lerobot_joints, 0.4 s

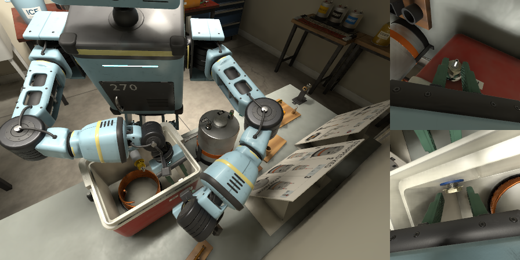R joints 99 2 -97 102 59 -66 80, 389 147 904, 21 37 -90, 46 -85 -24, 45. L joints 107 27 -107 74 117 -96 -103, 457 184 901, -58 -1 -82, 45 -84 -31, 25. Torso joints 457. Base. Camera 703 146 1542, -64 9 -76, 7 100 6
{"right_j1.pos": 98.8, "right_j2.pos": 2.2, "right_j3.pos": -97.1, "right_j4.pos": 101.7, "right_j5.pos": 59.5, "right_j6.pos": -66.4, "right_j7.pos": 79.6, "right_grip.pos": 41, "left_j1.pos": 106.7, "left_j2.pos": 27.2, "left_j3.pos": -106.7, "left_j4.pos": 73.8, "left_j5.pos": 117.4, "left_j6.pos": -96.3, "left_j7.pos": -102.8, "left_grip.pos": 23, "t1.pos": 457.3, "forward.pos": 0.0, "left.pos": 0.0, "turn_left.pos": 0.0}

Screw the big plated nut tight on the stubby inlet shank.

{"right_j1.pos": 97.6, "right_j2.pos": 3.8, "right_j3.pos": -96.3, "right_j4.pos": 102.6, "right_j5.pos": 59.0, "right_j6.pos": -64.6, "right_j7.pos": 79.3, "right_grip.pos": 18, "left_j1.pos": 105.8, "left_j2.pos": 31.0, "left_j3.pos": -103.8, "left_j4.pos": 77.7, "left_j5.pos": 116.4, "left_j6.pos": -92.7, "left_j7.pos": -104.0, "left_grip.pos": 11, "t1.pos": 457.1, "forward.pos": -0.2, "left.pos": 0.1, "turn_left.pos": 0.0}
